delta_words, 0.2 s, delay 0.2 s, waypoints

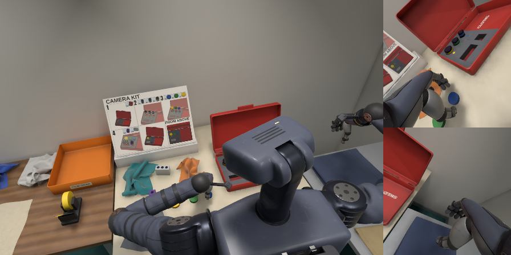R 588 753 793, 0 100 0, -3 0 100, 60, tips 15 10 124, 21 84 125, 4 84 125, -13 85 122, -27 86 109. L 12 941 664, 0 100 0, -15 0 -99, 50, tips 15 -14 124, 23 -79 125, 6 -79 125, -10 -40 66, -22 -39 60. Base. Camera 977, -4 64 76, 100 7 0

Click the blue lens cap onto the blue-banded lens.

R away 1 tipaway 0 open 1t500500500i500500500m500500500r500500500l500500500 L down 14 tipaway 0 close 1t500499500i501501500m500500500r500500499l500500500 B500500500
